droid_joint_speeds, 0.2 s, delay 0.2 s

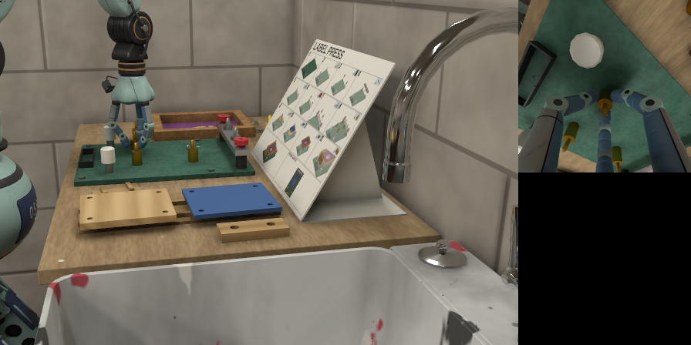R joints -33 16 133 -12 25 33, 270 182 40, -1 -2 -100, 98 18 -2, 21, tips 0 -18 147, 16 9 146, -16 10 147. Torso joints 268. Base. Camera 266 -1184 391, 20 93 -30, 98 -21 1

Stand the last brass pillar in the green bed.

[-0.14, -0.22, -0.14, 0.09, 0.38, 0.03, 0.74, 0.000, 0.000, 0.000, 0.000, 0.000, 0.000, 0.007, -0.001, 0.000, 0.000, 0.000, 0.000, 0.00]
